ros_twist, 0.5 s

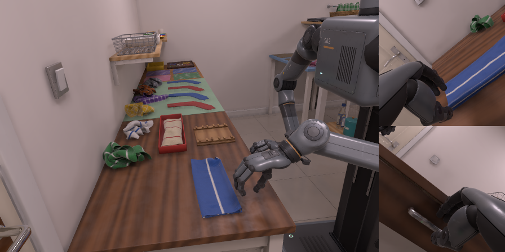R 337 -122 733, 81 3 -58, 58 2 82, 30, tips 17 24 124, 26 70 125, 6 70 124, -15 70 121. L 471 224 873, 31 1 -95, -95 -3 -31, 33, tips 17 -22 124, 26 -72 124, 6 -71 124, -15 -72 121. Base. Camera 632 783 1325, -1 -91 -41, -100 5 -8

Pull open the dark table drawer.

right_twist: {linear: {x: 0.019, y: 0.002, z: -0.015}, angular: {x: 0.00, y: 0.00, z: 0.00}}
right_gripper: {position: 0.030}
right_thumb: {thumb_x: 0.000, thumb_y: 0.000, thumb_z: 0.000}
right_index: {index_x: 0.000, index_y: 0.000, index_z: 0.000}
right_middle: {middle_x: 0.000, middle_y: 0.000, middle_z: 0.000}
right_ring: {ring_x: 0.000, ring_y: 0.000, ring_z: 0.000}
left_twist: {linear: {x: 0.000, y: 0.000, z: 0.000}, angular: {x: 0.00, y: 0.00, z: 0.00}}
left_gripper: {position: 0.033}
left_thumb: {thumb_x: 0.000, thumb_y: 0.000, thumb_z: 0.000}
left_index: {index_x: 0.000, index_y: 0.000, index_z: 0.000}
left_middle: {middle_x: 0.000, middle_y: 0.000, middle_z: 0.000}
left_ring: {ring_x: 0.000, ring_y: 0.000, ring_z: 0.000}
cmd_vel: {linear: {x: 0.000, y: 0.000}, angular: {z: 0.000}}
